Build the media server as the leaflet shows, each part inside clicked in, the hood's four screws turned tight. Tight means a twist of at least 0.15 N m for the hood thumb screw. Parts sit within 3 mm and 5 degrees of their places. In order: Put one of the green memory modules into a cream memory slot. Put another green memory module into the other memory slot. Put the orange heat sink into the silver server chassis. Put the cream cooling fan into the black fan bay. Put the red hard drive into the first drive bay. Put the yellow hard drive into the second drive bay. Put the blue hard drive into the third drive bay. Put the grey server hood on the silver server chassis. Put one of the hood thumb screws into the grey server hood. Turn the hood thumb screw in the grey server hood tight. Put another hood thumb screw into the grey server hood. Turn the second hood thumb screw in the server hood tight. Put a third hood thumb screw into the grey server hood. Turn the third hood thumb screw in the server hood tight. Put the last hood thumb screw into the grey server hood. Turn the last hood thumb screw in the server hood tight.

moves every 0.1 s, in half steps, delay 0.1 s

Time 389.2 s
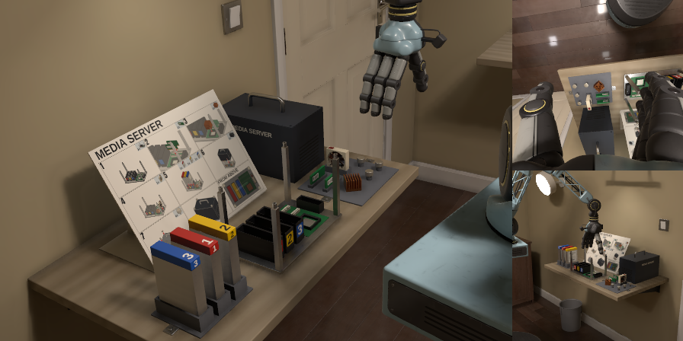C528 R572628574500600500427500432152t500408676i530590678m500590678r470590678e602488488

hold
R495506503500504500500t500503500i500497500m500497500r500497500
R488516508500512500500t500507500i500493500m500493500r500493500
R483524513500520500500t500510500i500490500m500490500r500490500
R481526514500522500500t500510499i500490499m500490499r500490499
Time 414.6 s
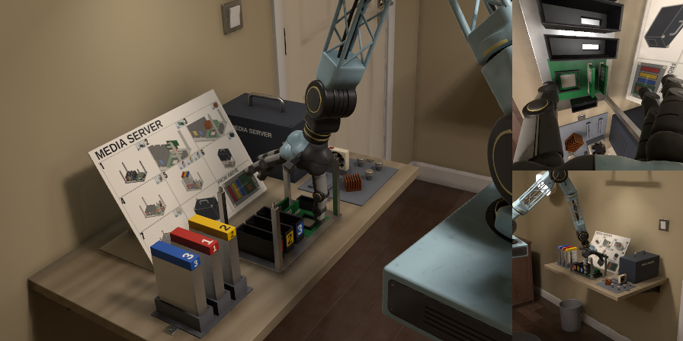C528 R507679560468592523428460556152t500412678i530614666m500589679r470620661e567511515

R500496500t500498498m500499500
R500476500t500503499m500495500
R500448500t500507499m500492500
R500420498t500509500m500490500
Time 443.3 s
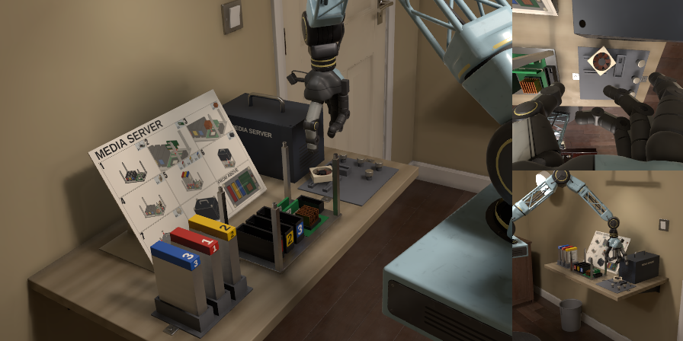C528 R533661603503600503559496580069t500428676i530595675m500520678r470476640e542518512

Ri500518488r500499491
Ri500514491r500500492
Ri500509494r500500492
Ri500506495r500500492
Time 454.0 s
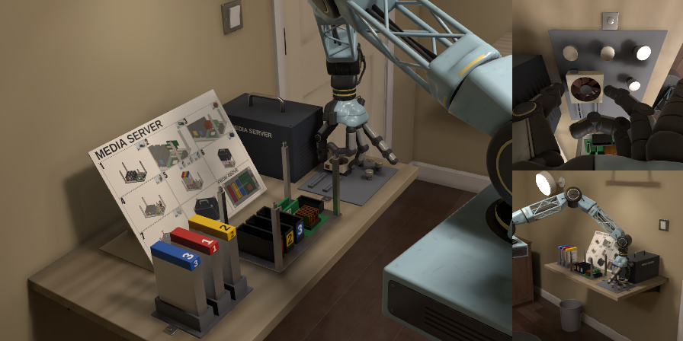C528 R546688615498600491577495436070t500427676i530628654m500521678r470475619e532552529

hold
Rt500497500
hold
R504500499500498502500
R506500499502496502500
R506500499503496503500
R505502497503496503500
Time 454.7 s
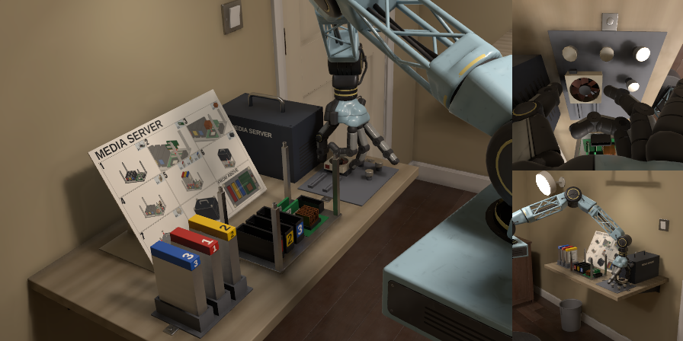C528 R547688615498600491578496437073t500424676i530628654m500521678r470475619e533551529

R505502497503496503500
R502502498504496501500
R500500498505498497500
R498500498507498495500
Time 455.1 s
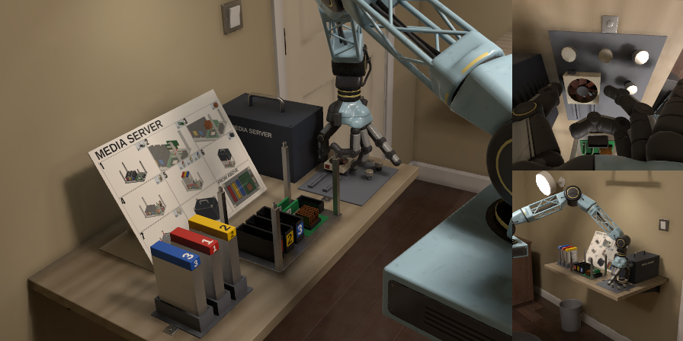C528 R548688615496600494579499439073t500424676i530628654m500521678r470475619e534549529

R500498498507498495500
R502498498507500495500
R500500498512500490500
R497502497517500487500
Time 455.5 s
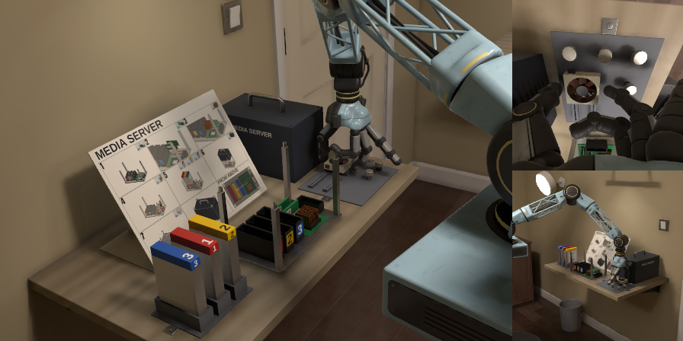C528 R548688615499600499580500440073t500424676i530628654m500521678r470475619e532548527

R495502495524500483500
R497502495529498480500
R497500493529500478500
R497500493529500478500
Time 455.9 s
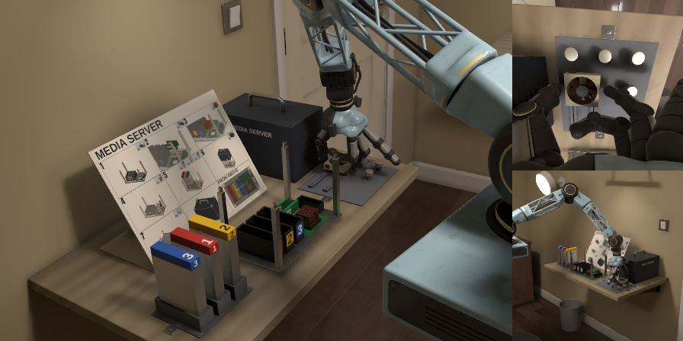C528 R548689615511598515581500441073t500424676i530628654m500521678r470475619e521546518

R497502495530500476500
R497502495529500478500
R495502495527500481500
R499502496520500484500
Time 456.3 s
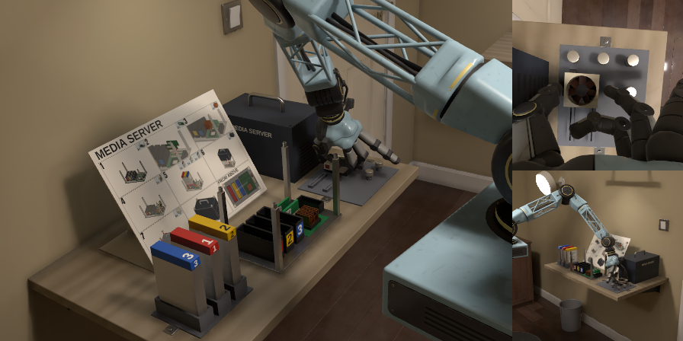C528 R547689614526590535580500441073t500424676i530628654m500521678r470475619e506550507

R498502500512500490500
hold
hold
hold
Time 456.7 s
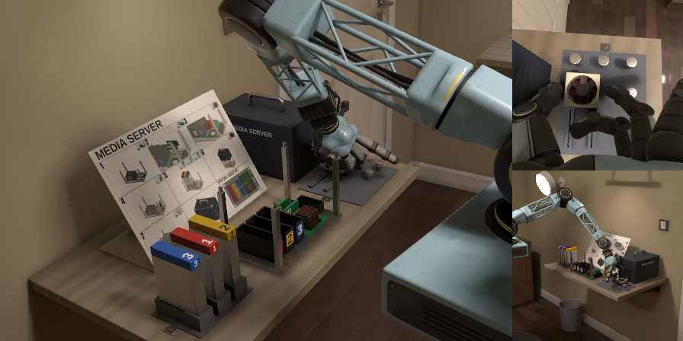C528 R547689614532584544580500441073t500424676i530628654m500521678r470475619e497556500

Rt500508500m500497501
Rm500494498
Rm500493498
Rm500493497
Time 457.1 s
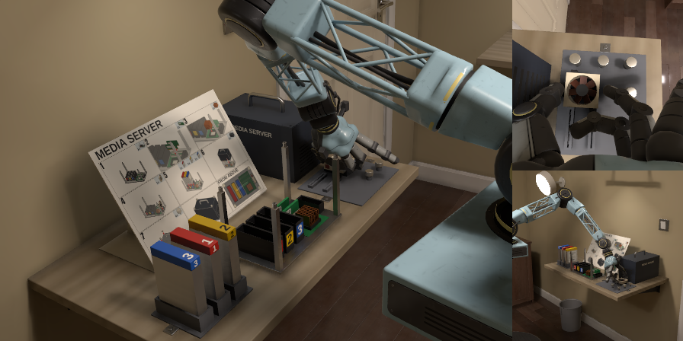C528 R547689614532584544580500441067t500428676i530628654m500519678r470475619e497556500

Rm500494499
Rm500495499
Rt500501501m500495499
Rm500494498
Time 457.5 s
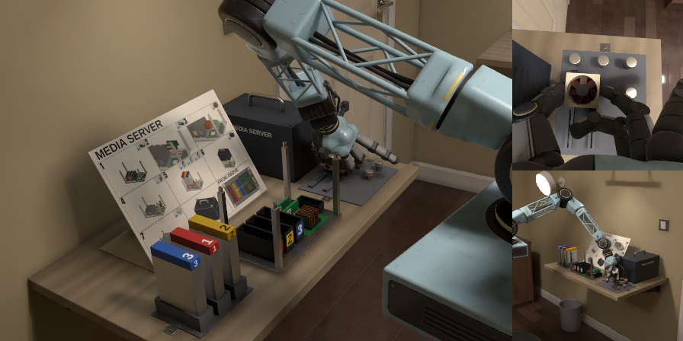C528 R547689614532584544580500441057t500431676i530628654m500512676r470475619e497556500

Rt500500501m500494498
Rt500501501m500494497
Rm500493497
Rt500503501m500493497
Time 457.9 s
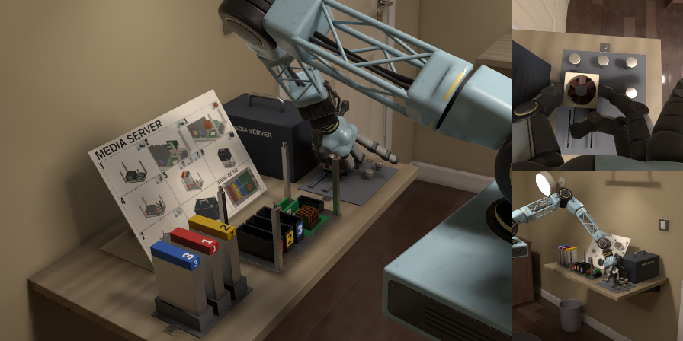C528 R547689614532584544580500441057t500429676i530628654m500509675r470475619e497556500

Rt500498501m500503500
Rt500496500
Rt500495499
Rt500493499m500505501
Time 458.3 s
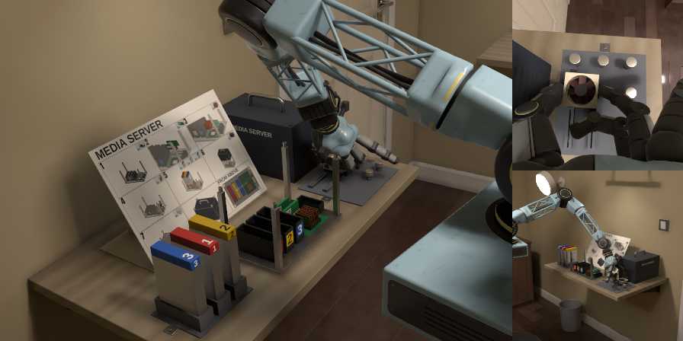C528 R547689614532584544580500441061t500426677i530628654m500511675r470475619e497556500

Rt500496499m500506502
Rt500499500m500504502
hold
Rt500502500m500500501
Rm500500501
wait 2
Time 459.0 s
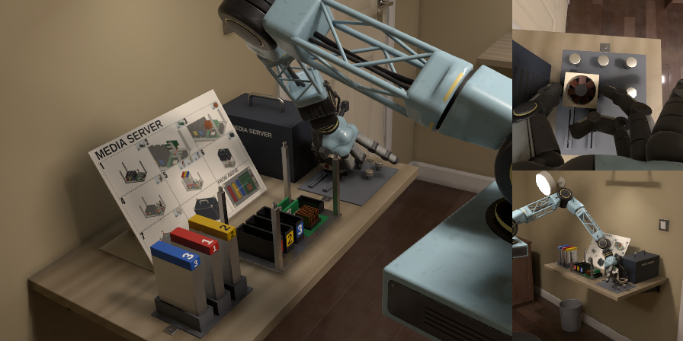C528 R547689614532584544580500441069t500424676i530628654m500517678r470475619e497556500

R498502498508500493500
R497502497513502488500
R492504498517502487500
R496502501517502487500
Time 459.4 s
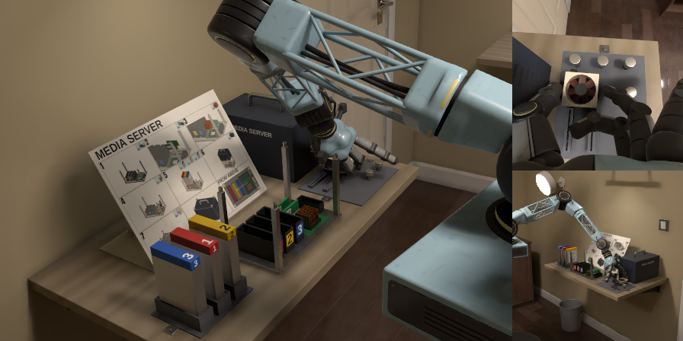C528 R547689614537579549580500440069t500424676i530628654m500517678r470475619e492561496

R500500500510500492500
R498500500
hold
hold
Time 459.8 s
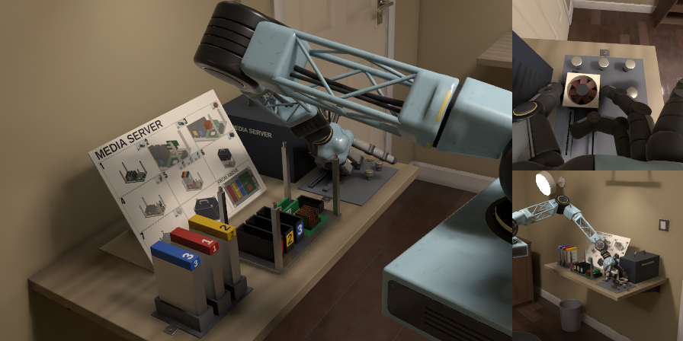C528 R546690614540575553580500440069t500424676i530628654m500517678r470475619e486570490

Rt500508500m500494498
Rm500493497
Rm500493497
Rm500494498
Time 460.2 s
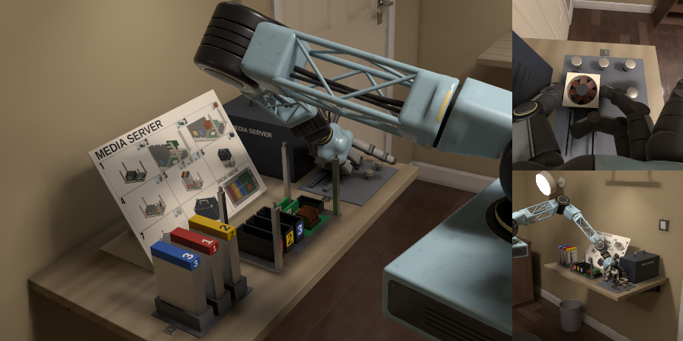C528 R546690614540574553580500440059t500430676i530628654m500512676r470475619e485570490

Rm500494498
hold
Rt500503501m500493497
hold
Rt500504502m500493497
hold
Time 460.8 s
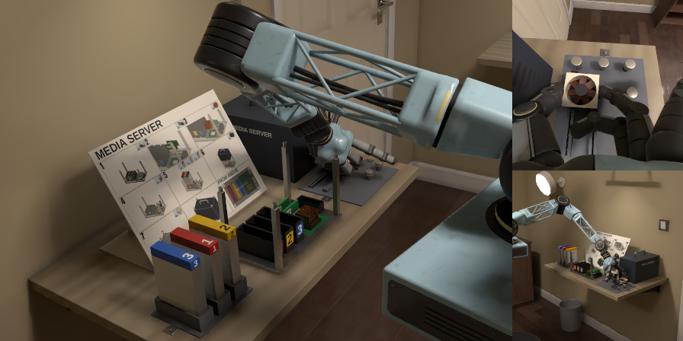C528 R546690614540574553580500440057t500430676i530628654m500510676r470475619e485570490

hold
R500488500
R500478500
R500472500497500503500
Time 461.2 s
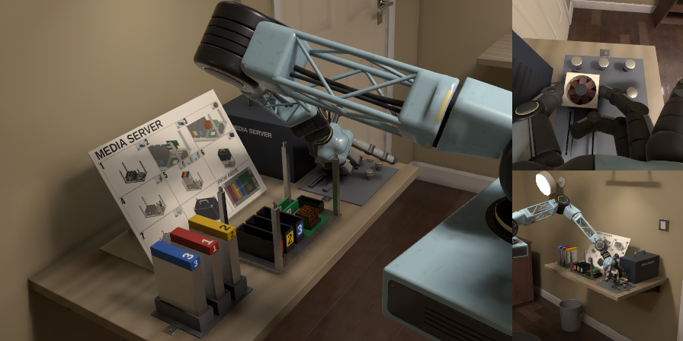C528 R546689614540574553580500440056t500430677i530628654m500510675r470475619e486569490

R502472500493500505500
R503478503488500508500
R502488502485500511500
R503492503483500513500
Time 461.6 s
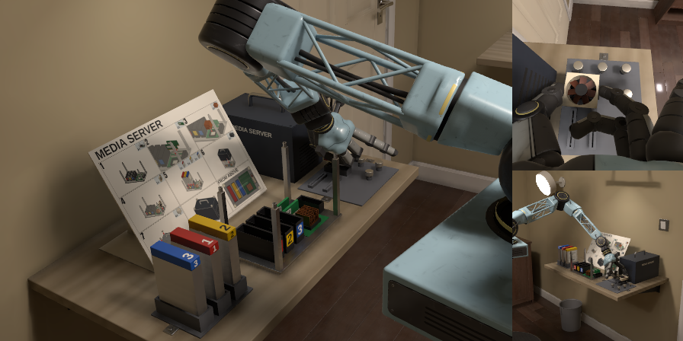C528 R546684614538577551580500440056t500430677i530628654m500510675r470475619e490561492

R502494502483500513500
R499494504485500513500
R502496502485500511500
R503494503483500511500
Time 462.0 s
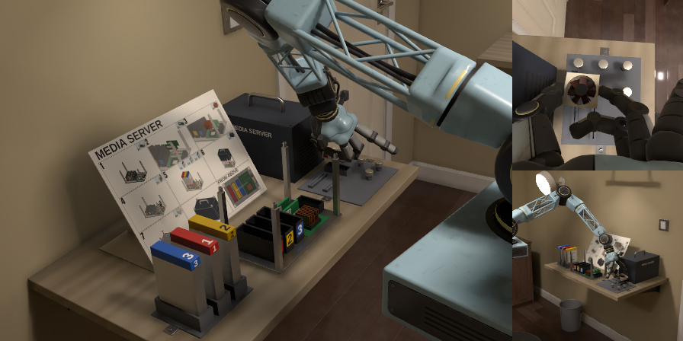C528 R546682614530587540580500440056t500430677i530628654m500510675r470475619e499551500

R502496502483500513500
R503496503480500516500
R503498505476500517500
R505498505473500521500
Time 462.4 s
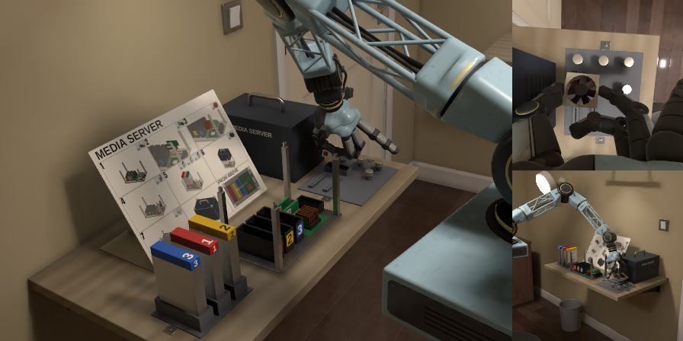C528 R547682614522593528580499440056t500430677i530628654m500510675r470475619e509545507

R505496507470500524500
R507496506468500526500
R505498505468500526500
R503500505468500526500
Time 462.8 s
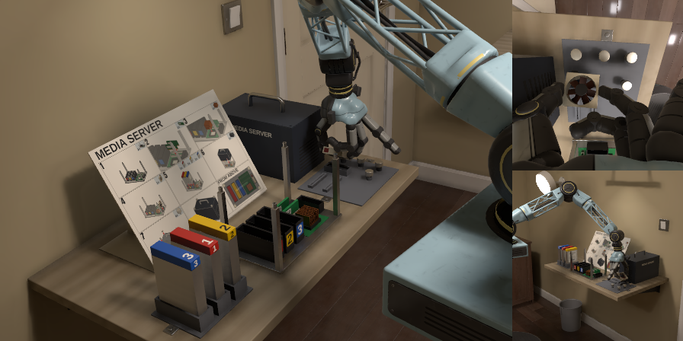C528 R547681615506600507580499440056t500430677i530628654m500510675r470475619e524543519

R505500505468498526500
R507500506468500526500
R505502507468500526500
R505504505468500526500
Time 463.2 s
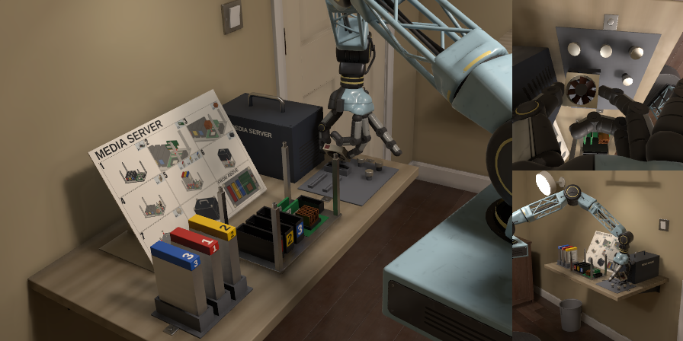C528 R548681616489598484580500441056t500430677i530628654m500510675r470475619e540549532

R505504505468500526500
R505504505468500526500
R503506505468500526500
R503506505468502526500
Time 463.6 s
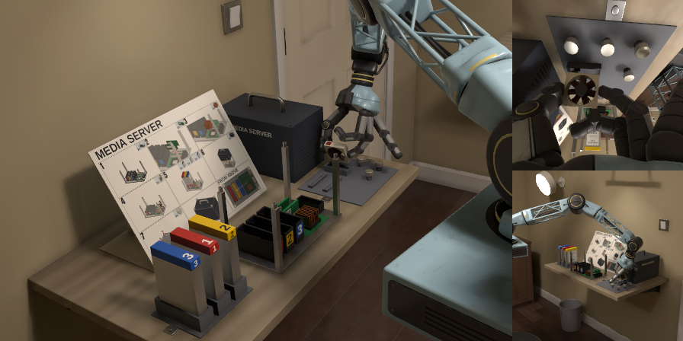C528 R548681616472588462581500441056t500430677i530628654m500510675r470475619e555563543

R503506505470502524500
R503506503473500523500
R502506500478500518500
R502504500487502512500
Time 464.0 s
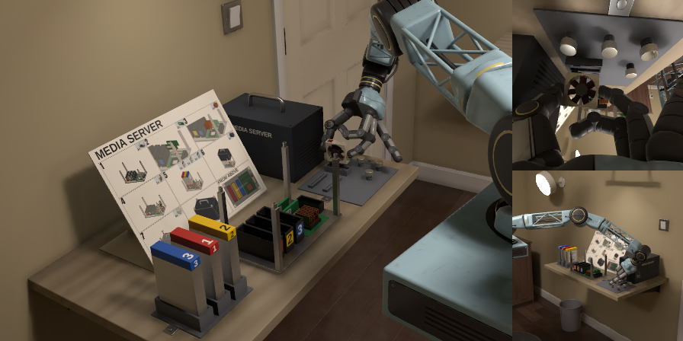C528 R549681617459572445581501441056t500430677i530628654m500510675r470475619e570583551

hold
hold
hold
hold
